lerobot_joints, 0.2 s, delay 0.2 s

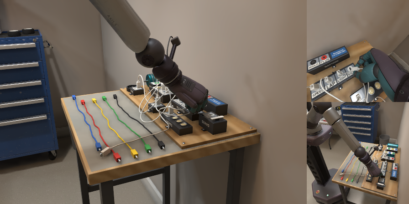R joints 27 61 14 84 14 -4 22, 695 -138 873, 31 45 -84, 66 -74 -15, 0, tips 14 36 124, 16 59 125, 6 44 65, -10 41 58, -21 41 52. Torso joints 751. Base. Camera 265 -842 1190, 36 87 -34, 92 -39 -2
{"j1.pos": 27.1, "j2.pos": 61.0, "j3.pos": 13.8, "j4.pos": 84.3, "j5.pos": 14.0, "j6.pos": -4.5, "j7.pos": 22.3, "grip.pos": 0, "thumb_x.pos": 13.8, "thumb_y.pos": 36.1, "thumb_z.pos": 123.6, "index_x.pos": 16.0, "index_y.pos": 58.9, "index_z.pos": 125.3, "middle_x.pos": 6.4, "middle_y.pos": 44.0, "middle_z.pos": 64.9, "ring_x.pos": -9.7, "ring_y.pos": 40.6, "ring_z.pos": 57.5, "little_x.pos": -21.5, "little_y.pos": 40.7, "little_z.pos": 52.1, "t1.pos": 750.6, "forward.pos": 0.0, "left.pos": 0.0, "turn_left.pos": 0.0}

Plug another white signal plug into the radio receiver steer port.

{"j1.pos": 21.0, "j2.pos": 58.9, "j3.pos": 7.1, "j4.pos": 83.3, "j5.pos": 13.0, "j6.pos": -1.9, "j7.pos": 20.2, "grip.pos": 0, "thumb_x.pos": 18.1, "thumb_y.pos": 56.9, "thumb_z.pos": 115.7, "index_x.pos": 19.7, "index_y.pos": 36.8, "index_z.pos": 116.3, "middle_x.pos": 6.4, "middle_y.pos": 45.0, "middle_z.pos": 62.9, "ring_x.pos": -9.8, "ring_y.pos": 40.7, "ring_z.pos": 57.3, "little_x.pos": -21.4, "little_y.pos": 41.5, "little_z.pos": 51.2, "t1.pos": 750.6, "forward.pos": 0.0, "left.pos": 0.0, "turn_left.pos": 0.0}
